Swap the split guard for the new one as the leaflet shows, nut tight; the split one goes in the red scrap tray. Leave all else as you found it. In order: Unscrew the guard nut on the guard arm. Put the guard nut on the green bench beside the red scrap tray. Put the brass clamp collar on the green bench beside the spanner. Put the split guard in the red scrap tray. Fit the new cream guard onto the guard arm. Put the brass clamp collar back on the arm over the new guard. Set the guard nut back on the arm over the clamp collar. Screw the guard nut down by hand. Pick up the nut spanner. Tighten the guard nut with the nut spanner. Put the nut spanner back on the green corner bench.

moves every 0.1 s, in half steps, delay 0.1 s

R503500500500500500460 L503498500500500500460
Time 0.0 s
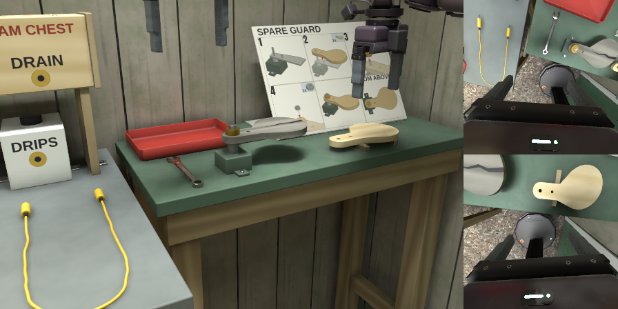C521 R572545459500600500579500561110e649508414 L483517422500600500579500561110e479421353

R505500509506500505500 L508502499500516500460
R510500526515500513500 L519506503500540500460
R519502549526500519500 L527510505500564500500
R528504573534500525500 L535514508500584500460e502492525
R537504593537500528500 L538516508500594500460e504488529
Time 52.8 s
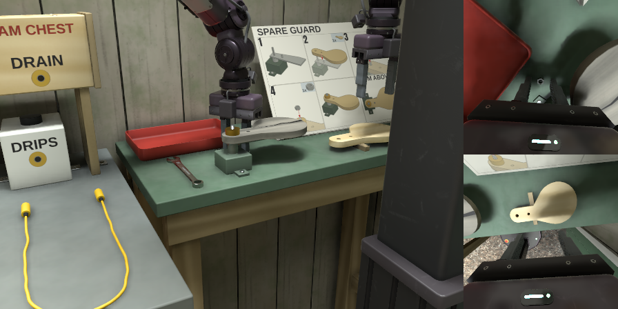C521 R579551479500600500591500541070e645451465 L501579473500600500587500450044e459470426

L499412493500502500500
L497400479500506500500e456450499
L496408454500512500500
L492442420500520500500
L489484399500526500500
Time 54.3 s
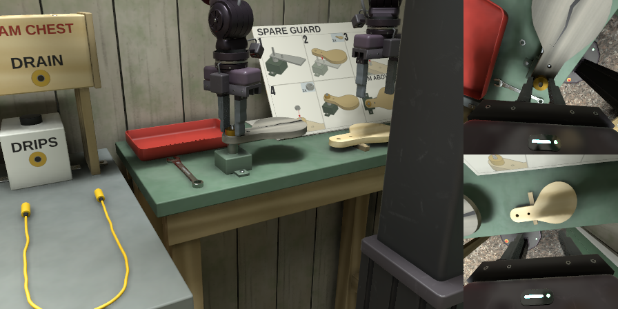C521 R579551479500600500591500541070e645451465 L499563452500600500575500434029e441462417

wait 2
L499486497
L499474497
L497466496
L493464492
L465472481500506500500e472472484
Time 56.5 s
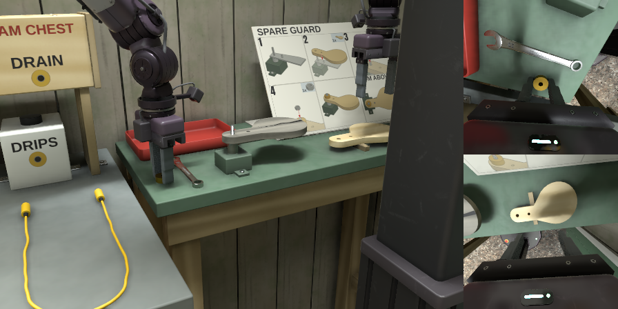C521 R579550479500600500591500541070e645451465 L465581436500600500560501420029e426462395

hold
hold
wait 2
L499500497
hold
hold
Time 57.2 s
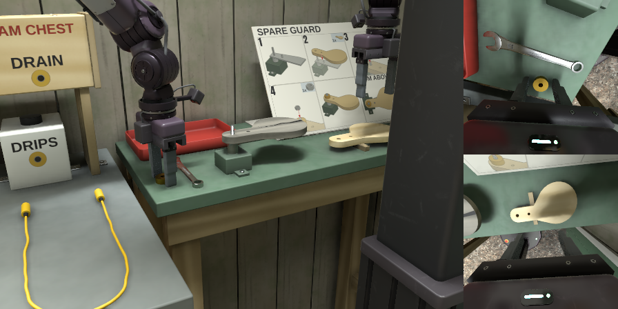C521 R579551479500600500591500541070e645451465 L465582437500600501560501420046e426462396

L499482497500500500518
L499460497
L500430500
L503408499
L521402508500504500500e488456503
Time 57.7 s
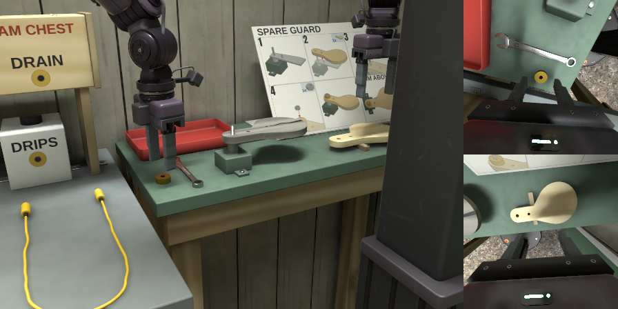C521 R578551479500600500591500541070e645451465 L465570437500600501560501420060e424458393

L545410517498506499500e502466532
L579444534498510499500e528494569
L608482548498514499500e554522595
L620498554500516500500e574530605
L621500552500516500500e582524600
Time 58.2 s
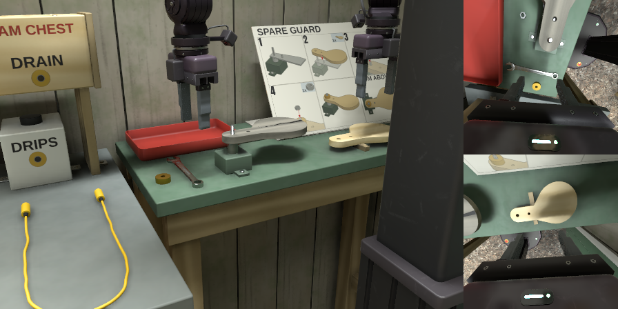C521 R578551479500600500591500541070e645451466 L485555446501600500553500415064e427453405

L614502549500516500500
L598508541500514500500
L560528523
L522548506
L499546497
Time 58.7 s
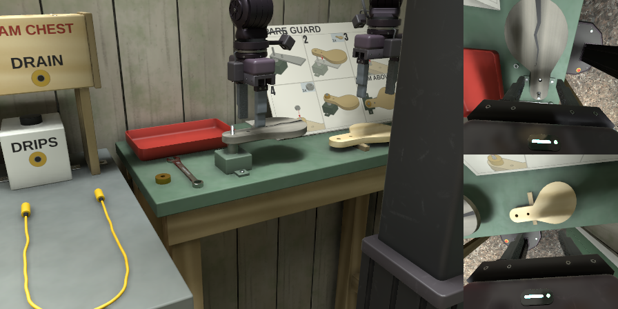C521 R579551479500600500591500541070e645451465 L509560457500600500543500410064e448460425

L495532497501502498460
L498514499501502498460
L499504497502500501460
hold
L502498496500500500460
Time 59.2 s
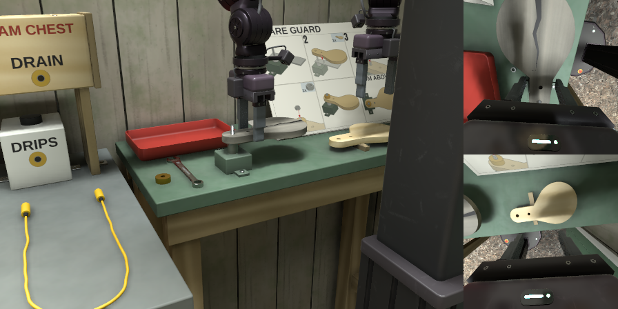C521 R579551479500600500591500541070e645451465 L509566457500600500543500410044e450464425

L499498497500500500460
L499498497500500500490
L499498497500500500490
L499498497500500500490
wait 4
R496502498500474500500 L499490497
R496506498500446500500 L499478497
